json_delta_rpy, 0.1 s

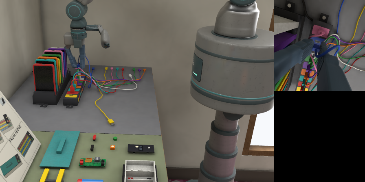R 643 -135 79, -2 -6 -100, -100 1 2, 15. Base. Camera 444 1160 539, -4 -91 -40, -100 2 4

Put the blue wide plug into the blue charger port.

{"arm": {"position": {"x": -1.8, "y": 0.1, "z": -5.5}, "grip": 0.00}}
